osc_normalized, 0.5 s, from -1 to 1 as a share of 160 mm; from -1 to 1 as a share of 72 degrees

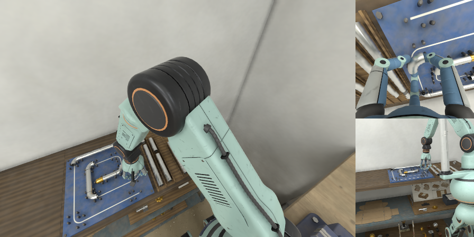R 397 223 857, 6 8 -100, 70 71 10, 25, tips 0 -19 145, 19 10 146, -19 10 146. Base. Camera 45 173 1528, 63 -32 -71, -45 -89 0

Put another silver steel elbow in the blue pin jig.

[-0.003, -0.001, -0.108, 0.015, -0.016, 0.028, 0.85, 0.000, 0.000, 0.000, 0.000, 0.000, 0.000, 0.000, 0.000, 0.000, 0.000, 0.000, 0.000]
